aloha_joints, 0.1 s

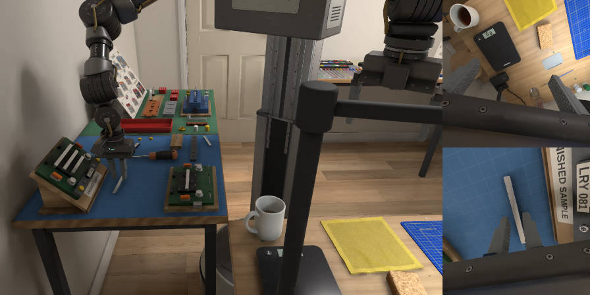R joints 65 28 -115 73 -49 -11 -79, 492 -278 34, 0 0 -100, 57 -82 0, 21. L joints -42 132 17 127 -46 6 152, 398 412 363, 0 0 -100, 0 100 0, 110. Torso joints 927. Camera 998 479 590, -72 -51 -47, -59 81 2
[-0.739, 2.312, 0.300, 2.214, -0.810, 0.111, 2.648, 1.00, 1.143, 0.489, -2.010, 1.276, -0.856, -0.184, -1.379, 0.19, 0.927]

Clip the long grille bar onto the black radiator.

[-0.738, 2.312, 0.300, 2.215, -0.810, 0.110, 2.649, 1.00, 1.114, 0.470, -2.017, 1.229, -0.825, -0.188, -1.400, 0.19, 0.927]
